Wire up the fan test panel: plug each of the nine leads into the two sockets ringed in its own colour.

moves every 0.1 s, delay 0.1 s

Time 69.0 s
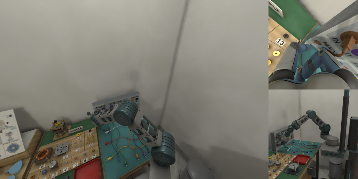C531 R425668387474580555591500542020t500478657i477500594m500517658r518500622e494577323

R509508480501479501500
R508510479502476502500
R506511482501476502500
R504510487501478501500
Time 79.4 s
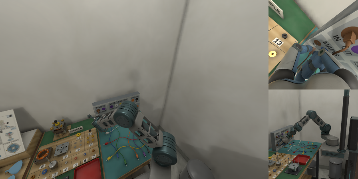C531 R425669388469572562590500544007t500483658i477500594m500509657r518500622e494578322

hold
R499500503
R498500507499499500500
R497500508
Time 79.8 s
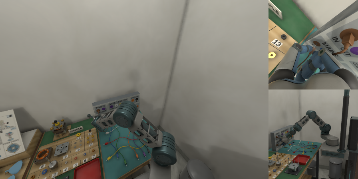C531 R425669389470572563590500544007t500483658i477500594m500509657r518500622e493578322

R497499506
hold
Rt500501499m500498498
Rt500502499
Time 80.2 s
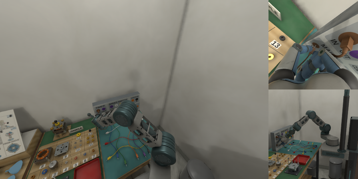C531 R424668391469572562589500545007t500483658i477500594m500509657r518500622e493578324

Rt500504499m500496497
Rt500505499m500493496
Rt500507499m500491495
Rt500507498m500489495
